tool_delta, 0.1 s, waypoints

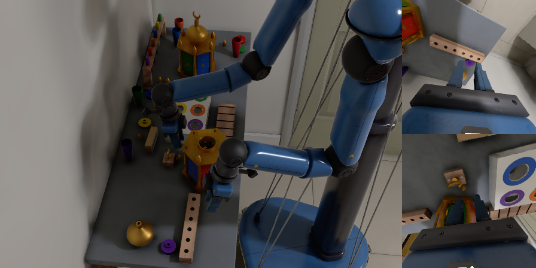R -80 1315 1187, 19 98 0, 14 -3 99, 27. L 27 1217 855, -24 97 -4, 10 -2 -99, 27. Base. Camera 1404, 0 73 68, 100 0 0

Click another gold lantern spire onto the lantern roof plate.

R502488531501497487500 L500500500 B500500501
